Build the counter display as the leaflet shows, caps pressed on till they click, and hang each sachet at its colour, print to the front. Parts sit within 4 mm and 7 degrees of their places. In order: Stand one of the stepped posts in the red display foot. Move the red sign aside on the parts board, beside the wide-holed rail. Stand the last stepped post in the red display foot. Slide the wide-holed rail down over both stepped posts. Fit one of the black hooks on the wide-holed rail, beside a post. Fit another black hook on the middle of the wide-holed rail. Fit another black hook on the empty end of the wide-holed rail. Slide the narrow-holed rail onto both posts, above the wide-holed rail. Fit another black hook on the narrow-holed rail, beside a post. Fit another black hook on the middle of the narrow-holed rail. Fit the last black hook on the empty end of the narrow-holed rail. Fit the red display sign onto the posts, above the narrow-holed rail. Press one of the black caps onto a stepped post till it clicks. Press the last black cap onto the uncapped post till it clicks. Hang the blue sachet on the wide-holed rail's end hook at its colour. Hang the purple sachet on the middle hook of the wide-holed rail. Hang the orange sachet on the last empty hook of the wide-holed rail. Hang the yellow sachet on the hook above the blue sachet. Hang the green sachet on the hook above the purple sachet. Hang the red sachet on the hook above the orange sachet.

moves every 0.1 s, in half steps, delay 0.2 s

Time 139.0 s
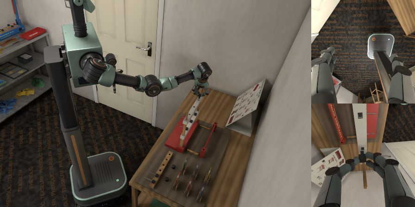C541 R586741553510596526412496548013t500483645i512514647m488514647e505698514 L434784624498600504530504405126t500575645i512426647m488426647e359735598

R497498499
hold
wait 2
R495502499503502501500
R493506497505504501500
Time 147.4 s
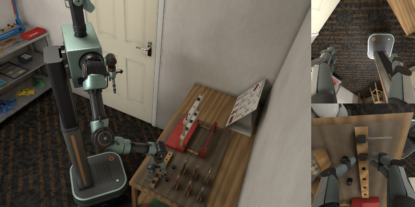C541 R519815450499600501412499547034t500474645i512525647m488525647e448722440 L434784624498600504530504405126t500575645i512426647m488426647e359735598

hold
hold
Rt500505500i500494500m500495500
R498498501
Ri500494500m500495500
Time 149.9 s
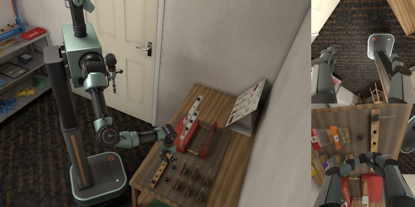C541 R536786458510600500412509547013t500484645i512514647m488514647e455713434 L434784624498600504530504405126t500575645i512426647m488426647e359735598

R582432541502506485500
R583430543502508485500
R580430547503510486500
R578430551504510488500
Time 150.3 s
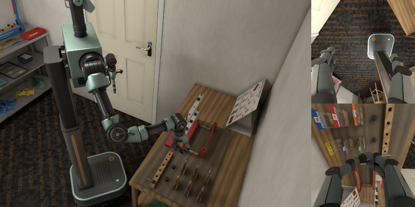C541 R554773467521598500416518551013t500484645i512514647m488514647e465717442 L434784624498600504530504405126t500575645i512426647m488426647e359735598

R573430554504508491500
R571428562503508493500
R563430569501508497500
R555432579501506502500
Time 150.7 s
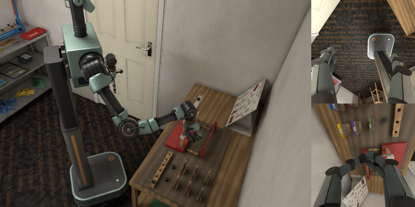C541 R571758477528596501421522557013t500484645i512514647m488514647e478720456 L434784624498600504530504405126t500575645i512426647m488426647e359735598

R545436589501504506500
R530444599502500511500
R516452607501496513500
R503462608499494517500
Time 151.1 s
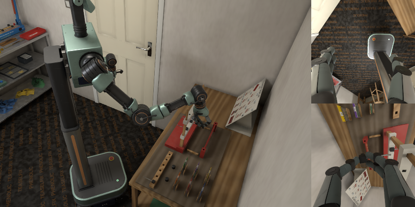C541 R582745494525597502422519560013t500484645i512514647m488514647e493717476 L434784624498600504530504405126t500575645i512426647m488426647e359735598

R490468614498490520500
R479478611499488522500
R471488607499486522500
R471498590498488520500
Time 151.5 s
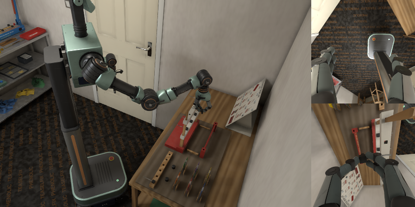C541 R583738517512599502417508555013t500484645i512514647m488514647e502708497 L434784624498600504530504405126t500575645i512426647m488426647e359735598

R474508568499490517500
R481514538499494510500
R489516513
R496512500
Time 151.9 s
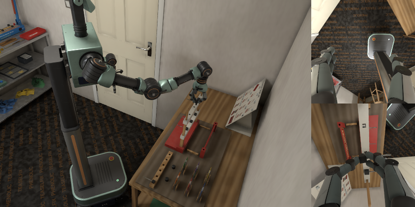C541 R577739535498600501413497548013t500484645i512514647m488514647e504701511 L434784625498600504530504405126t500575645i512426647m488426647e359735598

R498508497503500501500
hold
R499500498
hold
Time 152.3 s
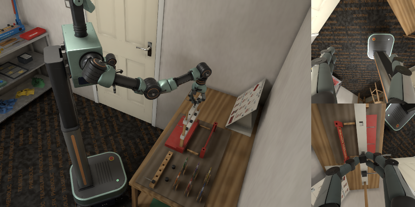C541 R577741535497600502412496548013t500484645i512514647m488514647e504701512 L434784624498600504530504405126t500575645i512426647m488426647e359735598

Rt500507498i500492497
hold
hold
hold
hold
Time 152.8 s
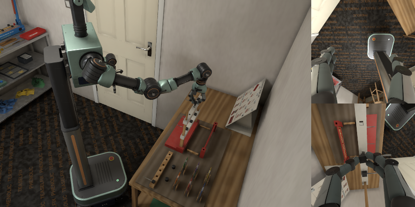C541 R577742535497600502412496548013t500484645i512513647m488514647e504701512 L434784625498600504530504405126t500575645i512426647m488426647e359735598

R496498498
hold
R496498498
hold
hold
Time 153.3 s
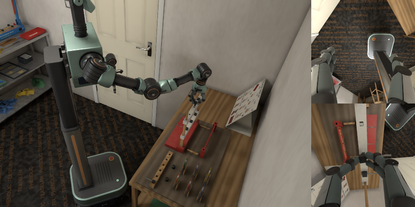C541 R577742535497600502412496548013t500484645i512513647m488514647e504701512 L434784624498600504530504405126t500575645i512426647m488426647e359735598

R497504502497510499500
R495508503496518500500
R493510504497516499500
R497510502
R497512499
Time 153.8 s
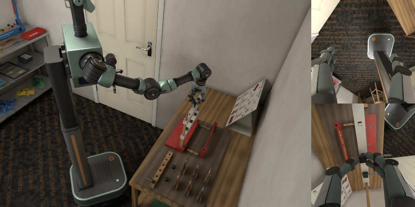C541 R576743535497600501415497553013t500484645i512513647m488514647e504702512 L434784624498600504530504405126t500575645i512426647m488426647e359735598

R497512499
R496508498
hold
hold
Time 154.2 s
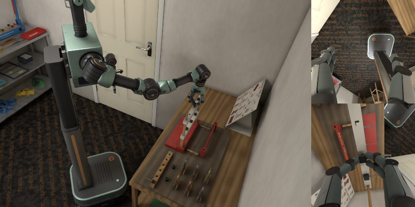C541 R576746536497600501417497556013t500484645i512513647m488514647e503703512 L434784624498600504530504405126t500575645i512426647m488426647e359735598

hold
R497508499
R497516499
R497516499
R497508499
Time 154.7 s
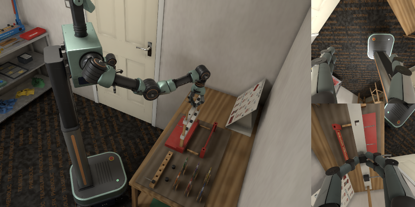C541 R576747536498600501417498556013t500484645i512513647m488514647e503703512 L434784625498600504530504405126t500575645i512426647m488426647e359735598

R497502499
hold
R497498499
hold
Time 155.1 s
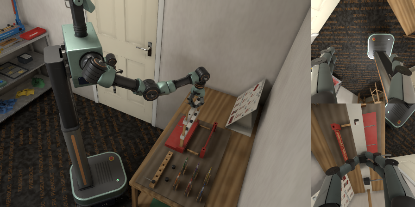C541 R576749536497600501417497556013t500484645i512513647m488514647e502704512 L434784624498600504530504405126t500575645i512426647m488426647e359735598

Rt500506498i500494498m500496498
Rt500502499i500498499m500498499
R497500499t500499500i500501500m500501500
Rt500498500i500502500m500502500
Rt500497500i500504500m500504500
Rt500496500i500505500m500505500
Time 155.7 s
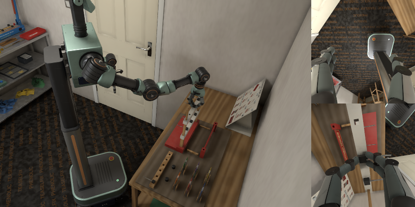C541 R576749536497600501417497556014t500483646i512514647m488514647e502704512 L434784624498600504530504405126t500575645i512426647m488426647e359735598

Rt500494500i500508500m500507500
Rt500497500i500506500m500505500
hold
R497494499t500497500i500504500m500504500
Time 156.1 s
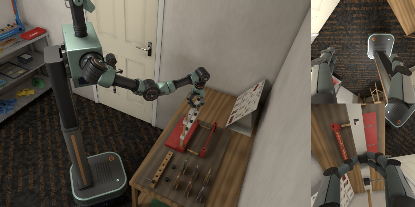C541 R576750536497600501417497556023t500478646i512519647m488519647e502704512 L434784624498600504530504405126t500575645i512426647m488426647e359735598

R497474499
R500454496
R506446482502502496500
R511454465504504491500
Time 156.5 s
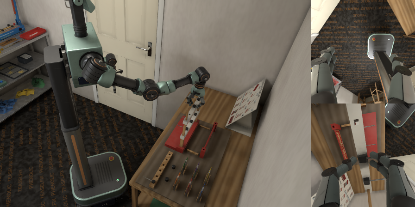C541 R576748536497600501417497556032t500475646i512524647m488524647e503703512 L434784624498600504530504405126t500575645i512426647m488426647e359735598

R520480434506506482500
R526508409507506477500
R523528392507504477500
R514536393507502477500
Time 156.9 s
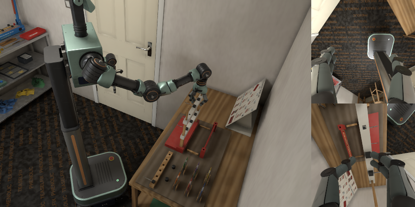C541 R579740529504600503419502558034t500474646i512525647m488525647e503705507 L434784625498600504530504405126t500575645i512426647m488426647e359735598

R503542397505500478500
R494546398504498479500
R482546405502496485500
R471550407502496487500
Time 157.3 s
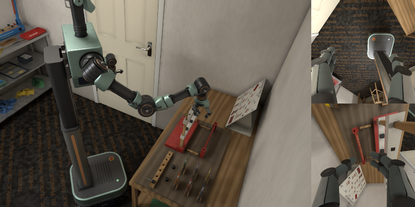C541 R583747507520598507421512560034t500474646i512525647m488525647e497715488 L434784624498600504530504405126t500575645i512426647m488426647e359735598

R463554413503494489500
R453558416502492492500
R443558422501492497500
R437556428502492499500
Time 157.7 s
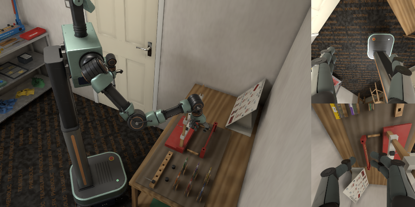C541 R579758488530595510421519558034t500474646i512525647m488525647e485720467 L434784624498600504530504405126t500575645i512426647m488426647e359735598

R431556434501492502500
R426554440500492504500
R421554443502492508500
R420552446502492508500
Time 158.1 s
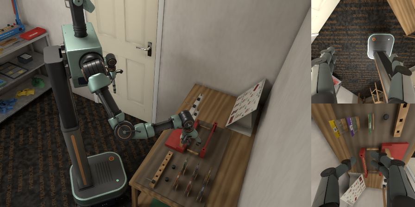C541 R567770472530594512418520553034t500474646i512525647m488525647e471719448 L434784624498600504530504405126t500575645i512426647m488426647e359735598

R418548450502494511500
R413548450502496511500
R411546451500496512500
R409544450500496512500
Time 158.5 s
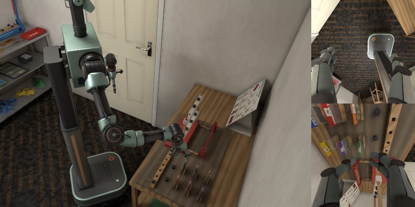C541 R550782461524596515414514549034t500474646i512525647m488525647e460711434 L434784624498600504530504405126t500575645i512426647m488426647e359735598

R410540452499498514500
R411538451499500514500
R413538450498500513500
R420536453497500511500
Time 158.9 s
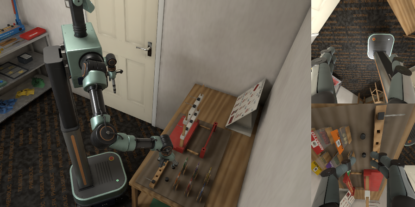C541 R532791451516598516412507547034t500474646i512525647m488525647e453700425 L434784624498600504530504405126t500575645i512426647m488426647e359735598

R436532464496500509500
R458526477497500507500
R479520489
R491514496
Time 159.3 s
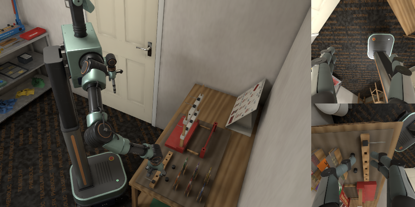C541 R515800441508599514412500547034t500474646i512525647m488525647e450693420 L434784624498600504530504405126t500575645i512426647m488426647e359735598

R498508501
R499504503
hold
hold
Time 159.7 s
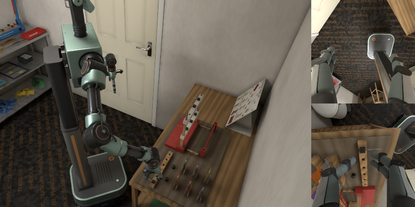C541 R513803439506599513412499547034t500474646i512525647m488525647e447696421 L434784624498600504530504405126t500575645i512426647m488426647e359735598

hold
hold
hold
R499496503
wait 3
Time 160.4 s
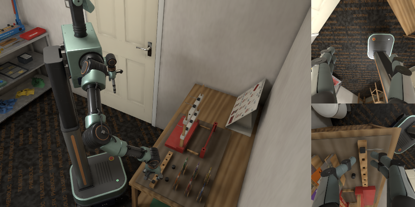C541 R513803440506599513412499547034t500474646i512525647m488525647e447697422 L434784624498600504530504405126t500575645i512426647m488426647e359735598

R499522503
R500544504500498500500
R500554507
R500546504
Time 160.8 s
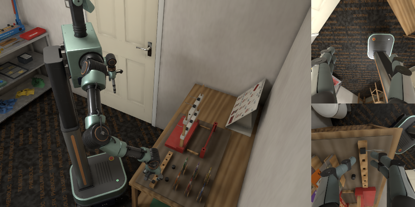C541 R513807440506599514412499547034t500474646i512525647m488525647e446699423 L434784624498600504530504405126t500575645i512426647m488426647e359735598

R499534503
R499520503
R498508501
hold
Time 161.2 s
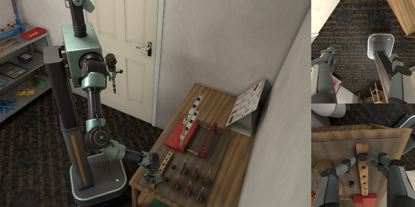C541 R513815440506599514411499546034t500474646i512525647m488525647e444712430 L434784624498600504530504405126t500575645i512426647m488426647e359735598

hold
hold
Rt500505500i500495500m500496500
Ri500494500m500495500
Rt500505500i500494500m500495500
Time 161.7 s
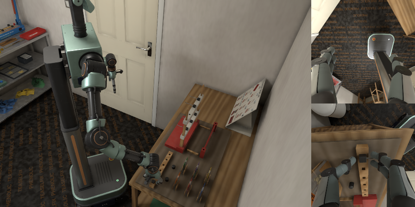C541 R513816440506599514411499546034t500474646i512525647m488525647e444713431 L434784624498600504530504405126t500575645i512426647m488426647e359735598

Rt500505500i500494500m500495500
Rt500505500i500494500m500495500
Rt500505500i500494500m500495500
Rt500505500i500494500m500495500
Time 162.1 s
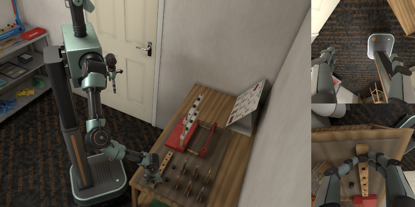C541 R513816440506599514411499546021t500480646i512518647m488519647e444713431 L434784624498600504530504405126t500575645i512426647m488426647e359735598

Rt500501500i500498499m500495500
Rm500495500
Rt500504498i500495498m500498499
Rt500509497i500492498m500496498
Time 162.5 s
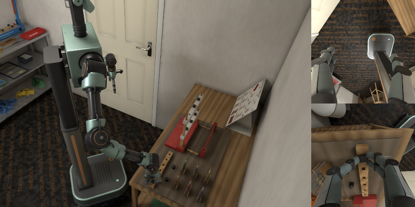C541 R513816440506599514411499546015t500483646i512515648m488515647e444713431 L434784624498600504530504405126t500575645i512426647m488426647e359735598

Rt500510496i500492497
R498494501t500509497m500495498
R500476500i500492497m500494498
R501452502
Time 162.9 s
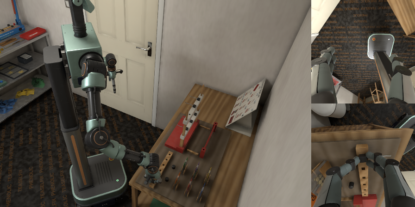C541 R513816440506599514411499546013t500484645i512515647m488515647e444713431 L434784624498600504530504405126t500575645i512426647m488426647e359735598

R511428503499506503500
R521416504497514507500
R538406505492524510500
R550406509487530513500
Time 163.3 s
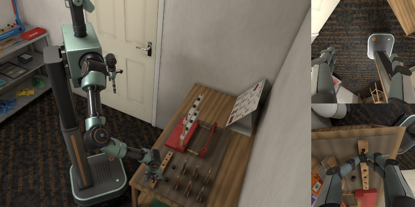C541 R515806440505599513413498549013t500484645i512514647m488514647e446705426 L434784624498600504530504405126t500575645i512426647m488426647e359735598

R557400512484534512500
R552402513485536509500i500492497m500494497
R549396512484536508500
R545398512484536505500t500510496i500491497m500493497
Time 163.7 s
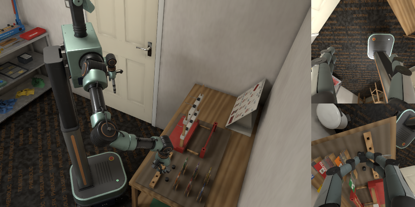C541 R525786441499600503425497567013t500484645i512514647m488514647e455694422 L434784624498600504530504405126t500575645i512426647m488426647e359736598

R542396512484536500500t500509497i500492498m500494498
R538396512485536498500t500510496i500491497m500493498
R535396511486536497500t500509496i500492497m500494498
R532396511487536494500t500508497i500492497
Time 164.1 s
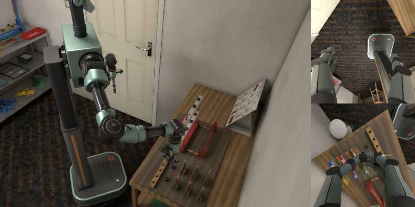C541 R535765443496600492445504584012t500484645i512514647m488514646e463690423 L434784624498600504530504405126t500575645i512426647m488426647e359735598

R530400510488534491500t500509497i500491497
R524404509489534490500t500510496m500493497
R517424508493528493500t500511496i500490497m500492497
R510446505495518496500
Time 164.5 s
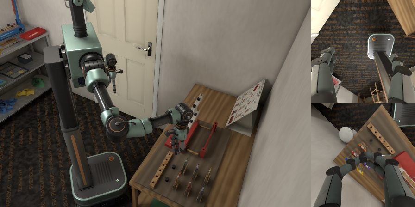C541 R542744445498599484469514594012t500484645i512514647m488514646e468690425 L434784624498600504530504405126t500575645i512426647m488426647e359735598

R505472504498510497500
R499488503499504498500t500508497i500493497m500495498
hold
hold
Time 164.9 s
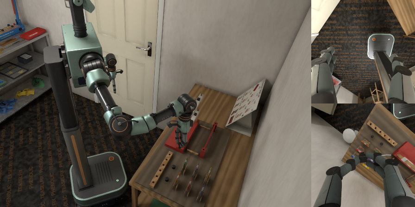C541 R545735446499598482481518597012t500485645i512514647m488514646e472691428 L434784624498600504530504405126t500575645i512426647m488426647e359735598

hold
hold
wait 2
R494498501
hold
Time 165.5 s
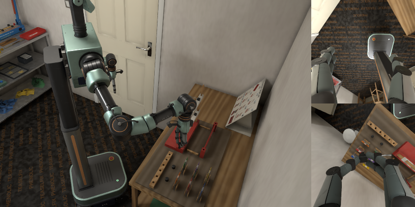C541 R545735446499598482481518596012t500485645i512514647m488514646e472691428 L434784624498600504530504405126t500575645i512426647m488426647e359735598

hold
hold
B499498503
B496491512
B493482525
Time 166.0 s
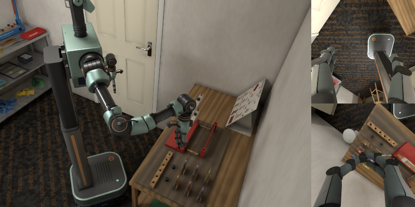C541 R544735446499598482481518596012t500485645i512514647m488514646e472690428 L434784624498600504530504405126t500575645i512426647m488426647e359735598

R498498497 B489472539
B486464551
B484456561
B482449570
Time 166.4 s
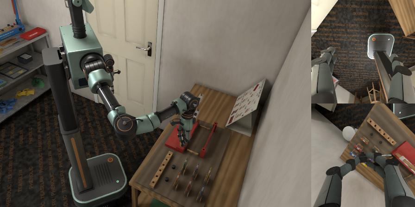C541 R550734450500598481474518595012t500485645i512514647m488514646e479690426 L428784621498600503536504407126t500575645i512426647m488426647e356735589

B481446574
B481444578
B481444580
B481444579
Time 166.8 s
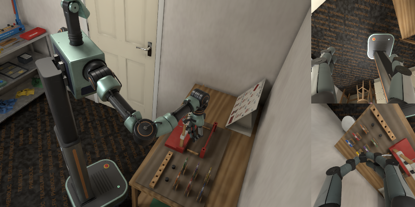C541 R566735458504598482457518588012t500485645i512514647m488514646e501691422 L414784602498600503553504415126t500575645i512426647m488426647e349735558

B482448573
B484453567
B486461556
B488468546
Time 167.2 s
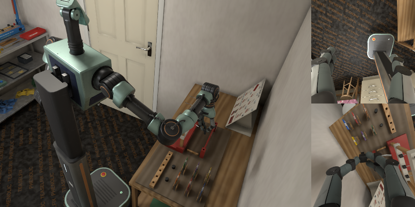C541 R583735474507598483438518576012t500485645i512514647m488514646e527691424 L402784580497600503571504429126t500575645i512426647m488426647e348735523

B491476533
B495487519
hold
hold
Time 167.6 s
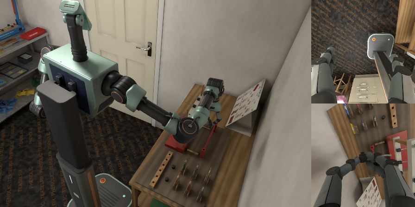C541 R591735484510598484428518567012t500485645i512514647m488514646e543691428 L397783565496600503580505440126t500575645i512426647m488426647e351735501

hold
R497498499
hold
hold
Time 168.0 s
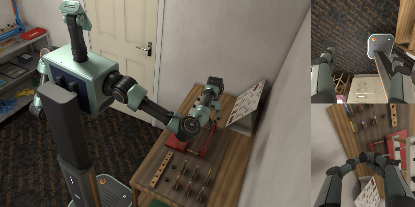C541 R591735487510598484427518566012t500485645i512514647m488514646e544691429 L396784565496600502580504441126t500575645i512426647m488426647e351735500

hold
hold
hold
R485496521506498499500
